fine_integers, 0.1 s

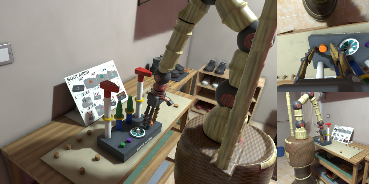R 391 -1 91, 13 0 -99, 3 100 1, 60. Camera -84 816 741, 51 -73 -45, -80 -60 6
39051,-104,9095,424,30100,86,6023

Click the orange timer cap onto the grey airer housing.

38845,-569,10846,817,30103,44,6023
